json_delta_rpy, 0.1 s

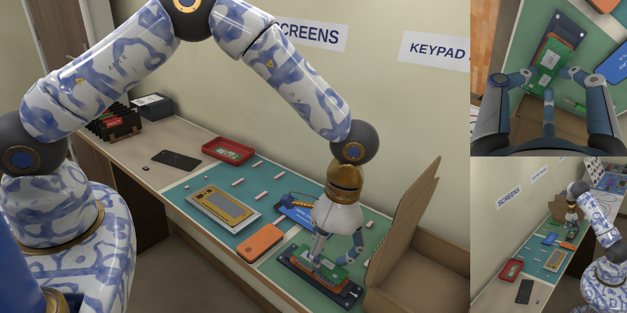R -4 -506 869, -3 5 -100, 63 -77 -6, 40, tips 0 -29 147, 23 15 146, -23 14 146. Base. Camera -416 -290 1360, 85 -8 -51, -10 -100 -1

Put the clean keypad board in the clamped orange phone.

{"arm": {"position": {"x": 0.2, "y": -0.3, "z": -2.9}, "rotation": {"roll": -0.2, "pitch": -0.1, "yaw": 0.0}, "grip": 0.25}}
